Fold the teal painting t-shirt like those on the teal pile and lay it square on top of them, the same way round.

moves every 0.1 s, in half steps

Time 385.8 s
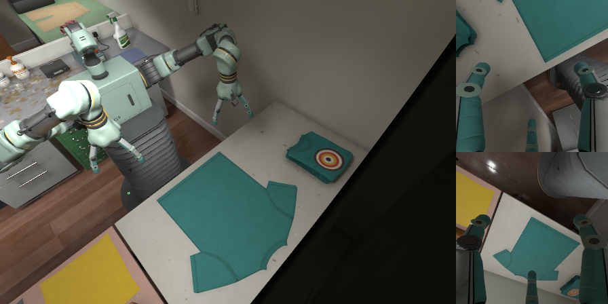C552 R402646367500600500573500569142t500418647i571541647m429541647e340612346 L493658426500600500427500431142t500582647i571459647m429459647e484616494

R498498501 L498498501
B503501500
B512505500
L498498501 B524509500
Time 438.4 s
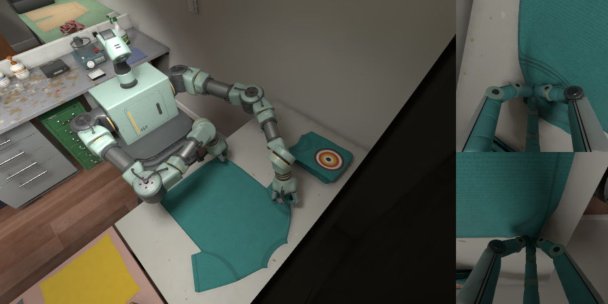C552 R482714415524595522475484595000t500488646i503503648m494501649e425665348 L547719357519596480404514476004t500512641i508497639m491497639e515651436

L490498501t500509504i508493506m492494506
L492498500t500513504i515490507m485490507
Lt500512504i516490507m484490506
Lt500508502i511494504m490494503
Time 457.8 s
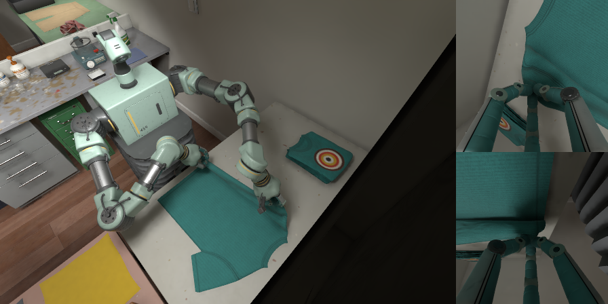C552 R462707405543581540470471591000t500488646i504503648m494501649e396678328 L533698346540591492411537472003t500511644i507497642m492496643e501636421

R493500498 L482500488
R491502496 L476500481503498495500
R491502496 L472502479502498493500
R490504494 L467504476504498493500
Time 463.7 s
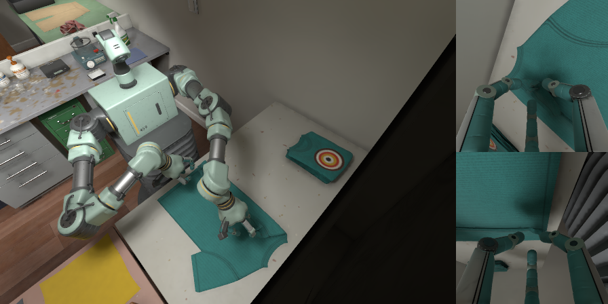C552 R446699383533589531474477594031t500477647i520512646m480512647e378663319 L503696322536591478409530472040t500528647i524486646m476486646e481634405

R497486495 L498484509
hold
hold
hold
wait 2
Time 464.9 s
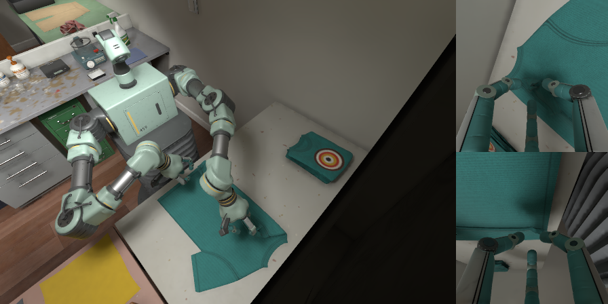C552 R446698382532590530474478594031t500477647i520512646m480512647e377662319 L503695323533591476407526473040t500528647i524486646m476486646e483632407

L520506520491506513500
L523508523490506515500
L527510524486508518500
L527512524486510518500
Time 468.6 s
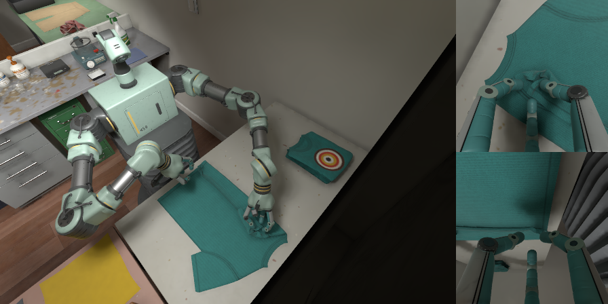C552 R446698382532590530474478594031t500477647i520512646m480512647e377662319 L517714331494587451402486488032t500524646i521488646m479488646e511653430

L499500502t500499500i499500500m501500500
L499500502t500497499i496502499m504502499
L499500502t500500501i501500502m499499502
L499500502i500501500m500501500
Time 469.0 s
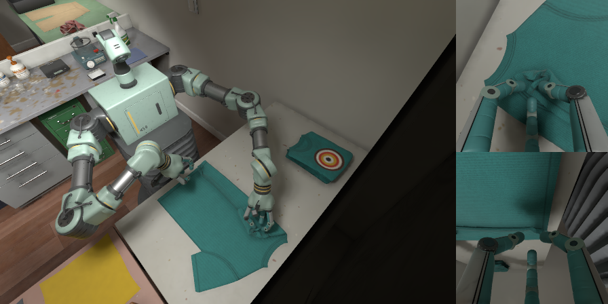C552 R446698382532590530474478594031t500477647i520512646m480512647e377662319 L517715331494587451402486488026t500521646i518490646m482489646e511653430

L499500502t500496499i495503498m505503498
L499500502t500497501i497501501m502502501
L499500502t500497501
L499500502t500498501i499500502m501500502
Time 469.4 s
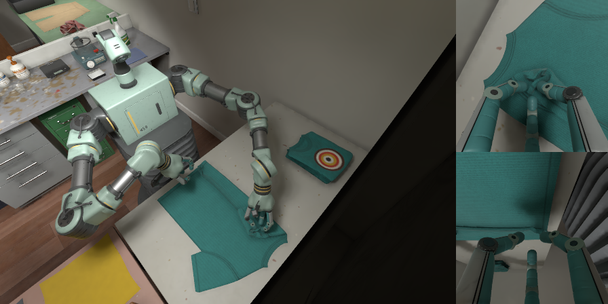C552 R446698382532590530474478594031t500477647i520512646m480512647e377662319 L517715331494587451402486488020t500518647i515491646m484491646e511653430

L499500502t500496500i497502500m503501500
Lt500497499i497502499m503501499
L499500502t500493497i491506496m509505496
L499500502t500489495i486509492m514508492
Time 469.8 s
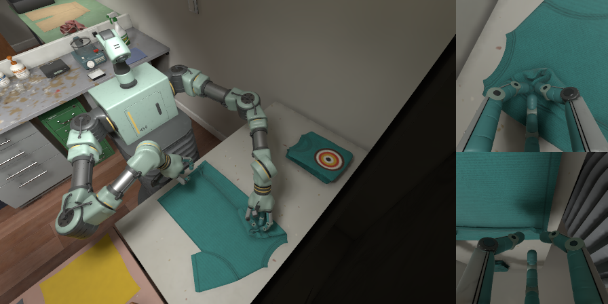C552 R446698382532590530474478594031t500477647i520512646m480512647e377662319 L517716331494587451402486488008t500512645i510494645m490494644e511654430

Lt500489495i486508492m514508492
L499500502t500492496
L499500502m508505496
Li492505495
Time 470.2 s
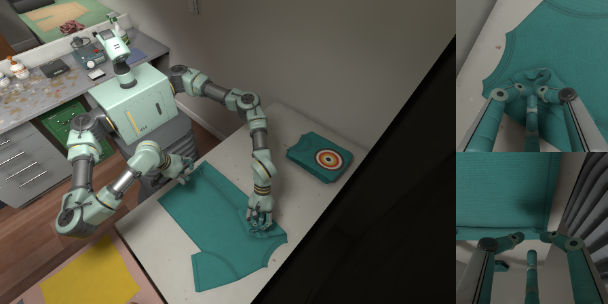C552 R446698382532590530474478594031t500477647i520512646m480512647e377662319 L517716331494587451402486488000t500508643i505497642m494497642e511654430

hold
L499498502t500493497i491505495
hold
Lm508504495
Li490505494m509505494
hold
Lt500492496
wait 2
L499494502
L499492502501498498500
L497488503
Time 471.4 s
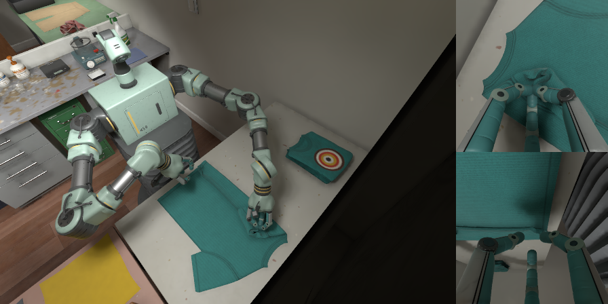C552 R446698382532590530474478594031t500477647i520512646m480512647e377662319 L517716331495587451402487487000t500507644i506497643m494497643e511654430

L495484503503498495500
L494480502504496493500
L494476502506496490500
L492476500506496490500
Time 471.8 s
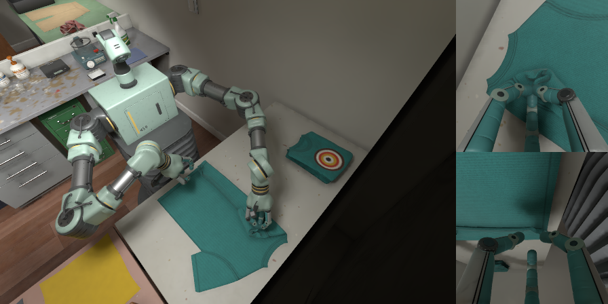C552 R446698382532590530474478594031t500477647i520512646m480512647e377662319 L517713331499588453401492485000t500507644i506497643m494497643e510651429

L491474498506496490500
L491476498506496490500
L491478496506496490500t500500503i502499504m498499504
L489482497506496490500
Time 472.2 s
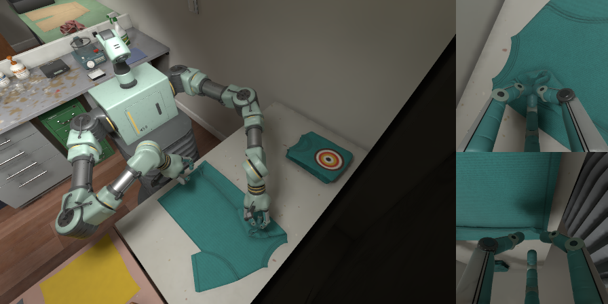C552 R446698382532590530474478594031t500477647i520512646m480512647e377662319 L515710330505590456402497483000t500508646i507496645m493496645e508646426

L491484496504496491500t500499502i500500503m499499503
L492488500504496493500t500495500i496502501m503502501
L494492502t500494499i495503500m504502500
Lt500496498i496502498m503502498
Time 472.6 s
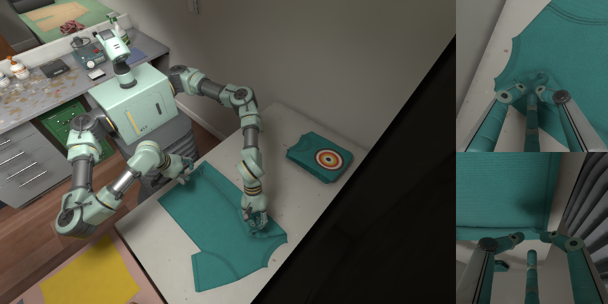C552 R446698382532590530474478594031t500477647i520512646m480512647e377662319 L514708330510591459402502481000t500507648i507496649m493496648e506644424

L499496502t500494497i493504496m506504497
Li494504496
Lt500494497i493505496m507504497
Lt500499499i498502498m501501498
L499498504t500515500i512493500m488493500
L499498504499500502500t500526500i525486500m475486500
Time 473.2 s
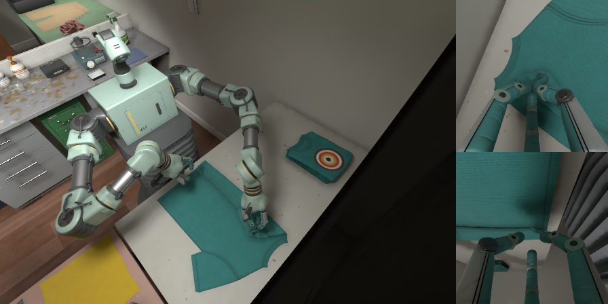C552 R446698382532590530474478594031t500477647i520512646m480512647e377662319 L514708330510591459402502481010t500514648i510494647m489494647e506643424

L500498506t500528499i527485499m474485500
L500496506497502503500t500521499i520489499
L500496508497502503500
L500494508497504505500
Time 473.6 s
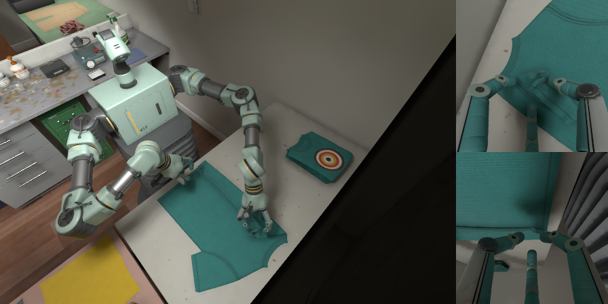C552 R446698382532590530474478594031t500477647i520512646m480512647e377662319 L515708330508590457402500482062t500540647i534481647m467481647e507644425

L501496510498502507500t500501500
L501496510496504507500
L501496512496502507500
L501496510496504507500
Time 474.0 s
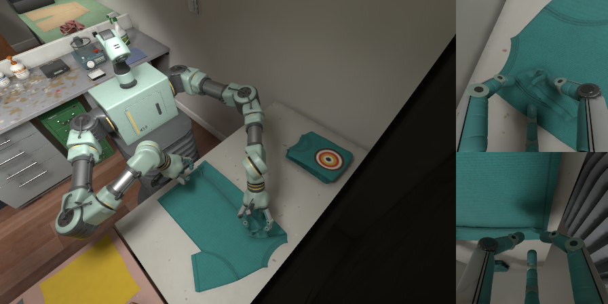C552 R446698382532590530474478594031t500477647i520512646m480512647e377662319 L515708332503589455401495483064t500540647i535480647m466480647e509645428

L501494510496504507500
L501494510496504507500
L501494510496502507500
L500496508495502505500
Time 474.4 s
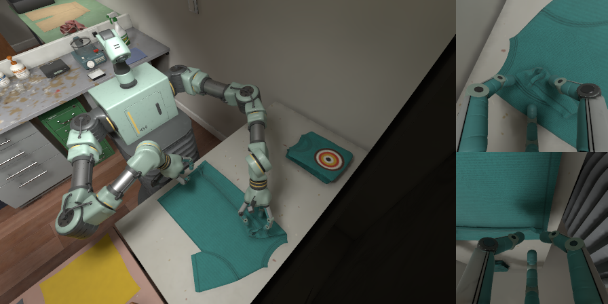C552 R446698382532590530474478594031t500477647i520512646m480512647e377662319 L515707333498588453402491486064t500540647i535480647m466480647e511646430

L500496508495502505500
L500496508497502505500
L500496508497502505500
hold
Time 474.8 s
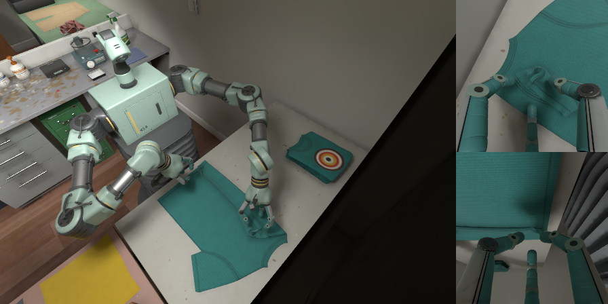C552 R446698382532590530474478594031t500477647i520512646m480512647e377662319 L515707334495587452402487487064t500540647i535480647m466480647e512647432

hold
L499500502
L497502503
L496508501
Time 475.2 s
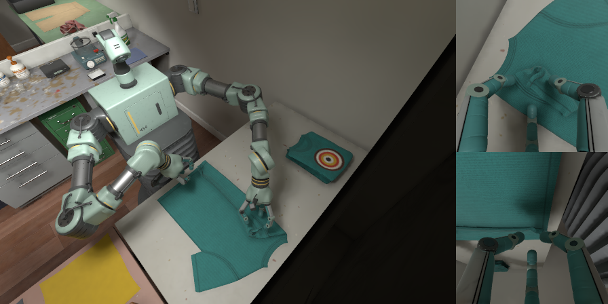C552 R446698382532590530474478594031t500477647i520512646m480512647e377662319 L515708334495587451402487487064t500540647i535480647m466480647e512648433

L496512501
L496516499
L496518499
L496516499
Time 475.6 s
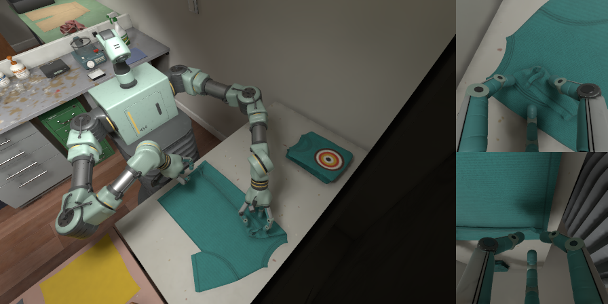C552 R446698382532590530474478594031t500477647i520512646m480512647e377662319 L515711333495587451402487487064t500540647i535480647m466480647e512649432

L496512501
L496506499
L491502496
L488498493
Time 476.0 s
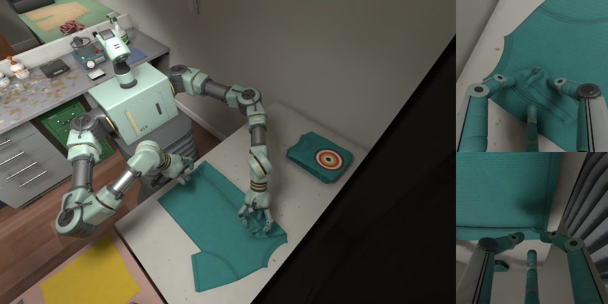C552 R446698382532590530474478594031t500477647i520512646m480512647e377662319 L514713332495587451402487487064t500540647i535480647m466480647e512650431

L485498491
L485496490
L482498488
L480498487
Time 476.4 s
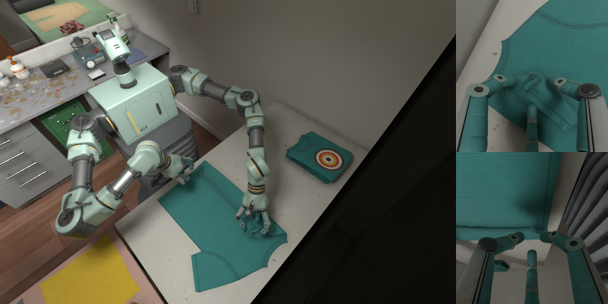C552 R446698382532590530474478594031t500477647i520512646m480512647e377662319 L512713330495587451402487487064t500540647i535480647m466480647e510650429

L478498485
L477496483
L479496483
L479496483
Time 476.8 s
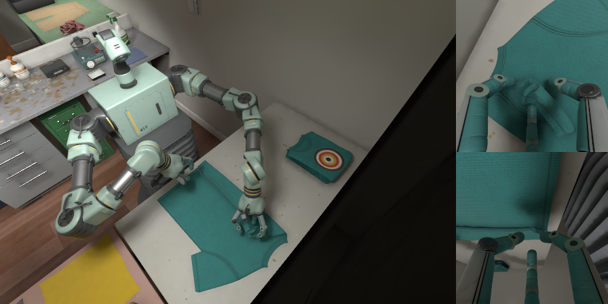C552 R446698382532590530474478594031t500477647i520512646m480512647e377662319 L508713327495587451402487487064t500540647i535480647m466480647e508651426

L479498483
L478498485
L478498485
L482496486
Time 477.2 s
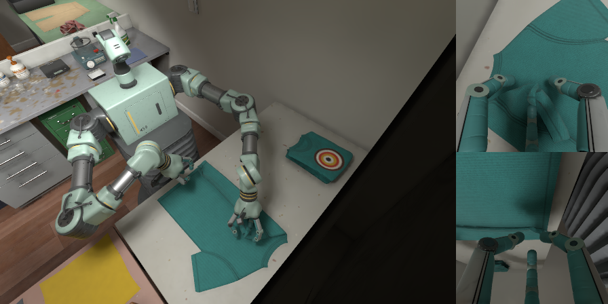C552 R446698382532590530474478594031t500477647i520512646m480512647e377662319 L505713324495587451402487487064t500540647i535480647m466480647e506651423

L484496488
L485498490
L486498493
L491498496
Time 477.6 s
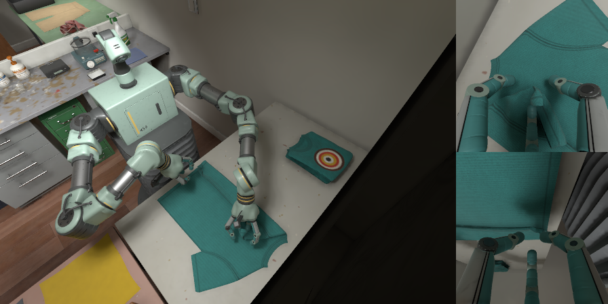C552 R446698382532590530474478594031t500477647i520512646m480512647e377662319 L502713322495587451402487487064t500540647i535480647m466480647e503651421

hold
hold
hold
L496496499
L491496496
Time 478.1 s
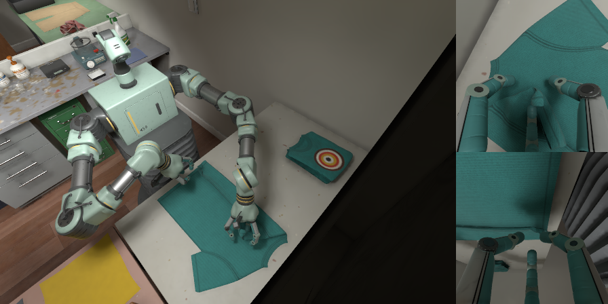C552 R446698382532590530474478594031t500477647i520512646m480512647e377662319 L502713321495587451402487487064t500540647i535480647m466480647e503651420

L488496493
L488498493
L488498493
L488498493
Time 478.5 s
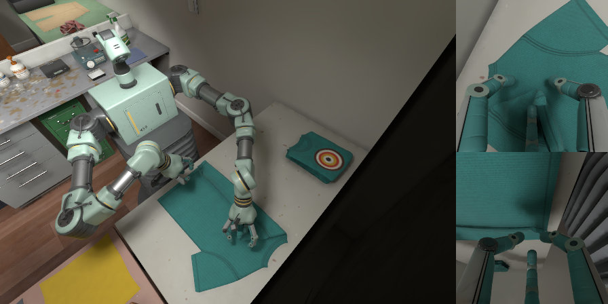C552 R446698382532590530474478594031t500477647i520512646m480512647e377662319 L500713319495587451402487487064t500540647i535480647m466480647e501651418

L485496491
L485496491
L485496490
L485498490
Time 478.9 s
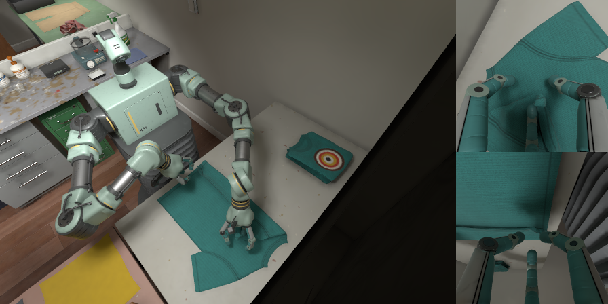C552 R446698382532590530474478594031t500477647i520512646m480512647e377662319 L498713317495587451402487487064t500540647i535480647m466480647e499651416

L484498488
L482498488
L482496488
L482496488
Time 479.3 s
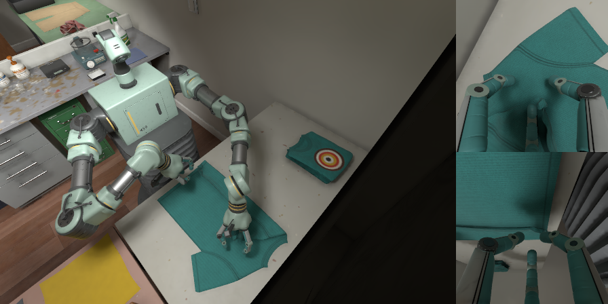C552 R446698382532590530474478594031t500477647i520512646m480512647e377662319 L495713314495587451402487487064t500540647i535480647m466480647e497652414

L482496486
L482498486
L479498485
L479498485
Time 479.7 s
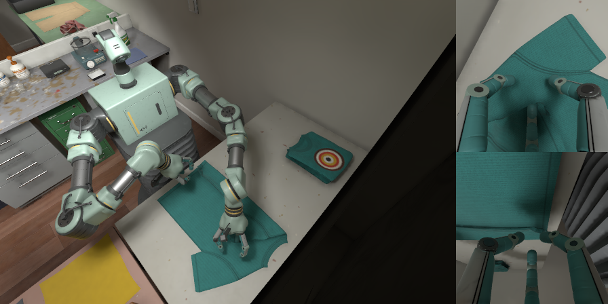C552 R446698382532590530474478594031t500477647i520512646m480512647e377662319 L492713311495587451402487487064t500540647i535480647m466480647e493652411

L479496485
L478496485
L480492487
L478486487
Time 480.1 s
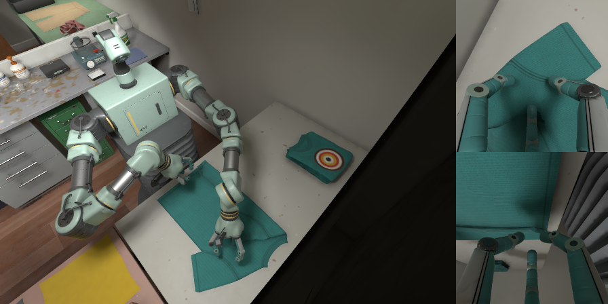C552 R446698382532590530474478594031t500477647i520512646m480512647e377662319 L488712308495587451402487487064t500540647i535480647m466480647e489653407

L481480491
L481474492
L484472496
L485468498
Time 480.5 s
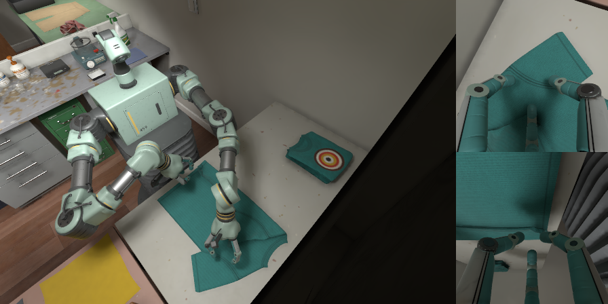C552 R446698382532590530474478594031t500477647i520512646m480512647e377662319 L486709306495587451402487487064t500540647i535480647m466480647e486651405

L485466500
L488464501
L488466503
L490466503
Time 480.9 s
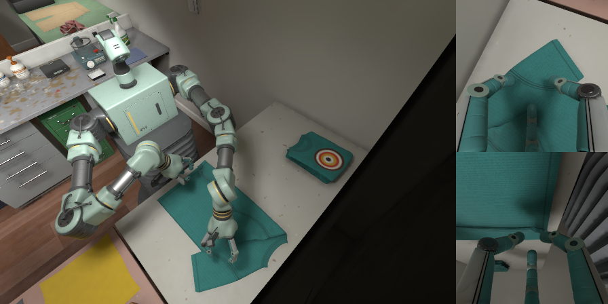C552 R446698382532590530474478594031t500477647i520512646m480512647e377662319 L484703305495587451402487487064t500540647i535480647m466480647e485648405

L491468504
L493470506
L495480505
L497488505
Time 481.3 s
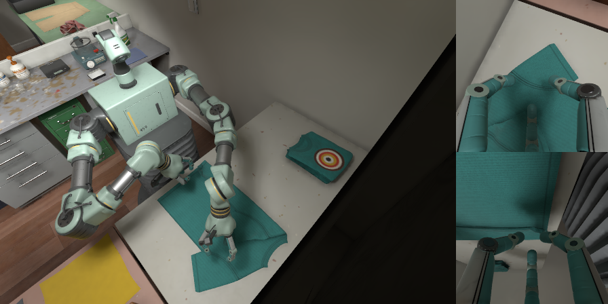C552 R446698382532590530474478594031t500477647i520512646m480512647e377662319 L483699305495587451402487487064t500540647i535480647m466480647e484645405

hold
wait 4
L500496506
hold
L502496508
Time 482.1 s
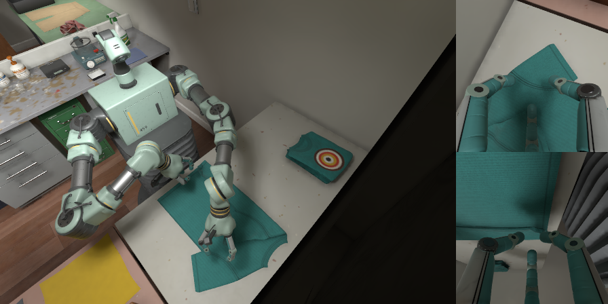C552 R446698382532590530474478594031t500477647i520512646m480512647e377662319 L482699305495587451402487487064t500540647i535480647m466480647e484645405

hold
hold
hold
hold
R495496495498494501500t500492500i507504500m493504500 L500494515501494504500t500491500i493504500m508504500
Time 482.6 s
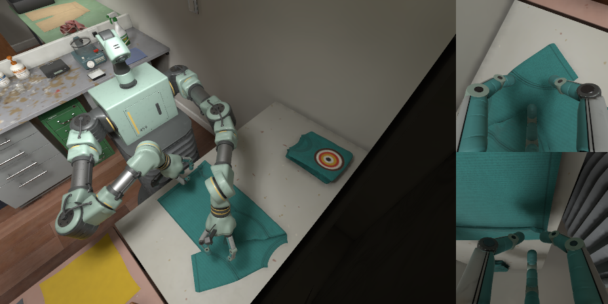C552 R446698382532590530474478594031t500477647i520512646m480512647e377662319 L483699306495587451402487487063t500540647i535480647m466480647e485645405

R488492487496488499500t500483500i514508500m486508500 L502492524502490506500t500496499i496502499m505503499
R484490477494484500500t500476500i521512500m479512500 L505488534502484508500t500486496i482510494m518510494
R483490474494482500500t500480500i518510500m482510500 L506490538502482508500t500495500i496502500m504503500
R482490472492478500500 L506488540504480507500t500497501i498501501m502501501
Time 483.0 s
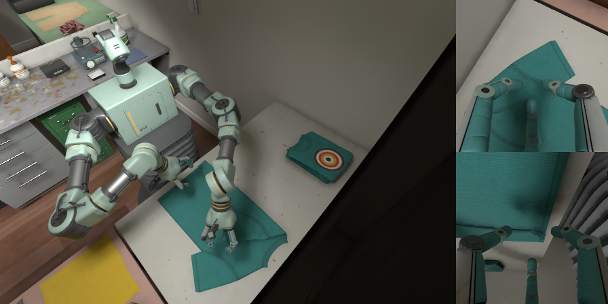C552 R443697378530591530465481592077t500452647i540523647m460523647e374660318 L483698310496588452404483478039t500529645i524486645m477487645e489642409

R482490470492478500500 L507488542504478509500t500500502i502499503m498499503
R479488468491476498500 L505488544504476509500t500490497i487507496m513507495
R479490466491476498500 L506488546505474511500t500498500i499501500m500500501
R480488464491474498500 L506488548505474511500i501499501m498499501
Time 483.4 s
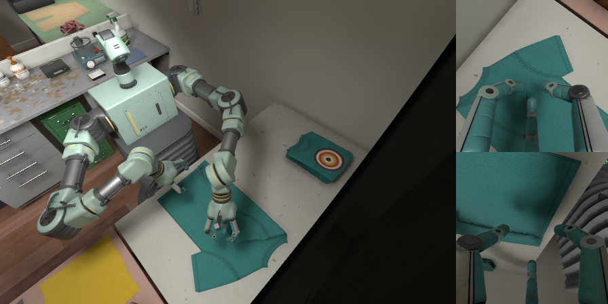C552 R440695372527592529452486587084t500450647i543525647m457525647e368657317 L485696317498589454409479464030t500524645i520489645m481489645e495639414

R480490464490472501500 L506488548505474511500
R482490463490470501500 L507490550505472511500t500502501
R484490461489470499500 L505488552505470513500
R483490459489468499500 L504488553505470513500
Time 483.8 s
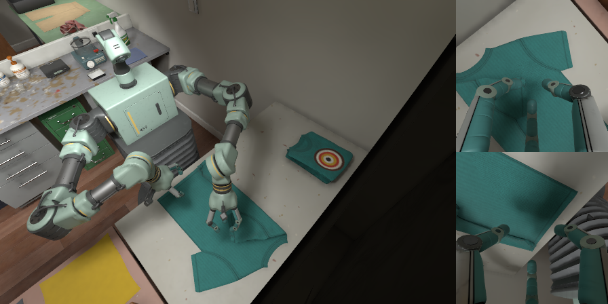C552 R437694365522593528438491578084t500450647i543525647m457525647e364653316 L486695325499590456418474449039t500528647i524486647m476486647e500635420

R484490457489468499500 L504490555507468513500
R484490457487466499500 L504490555507468513500
R486490456487466499500 L504490555508466514500
R488492456487464499500 L503490557506466515500
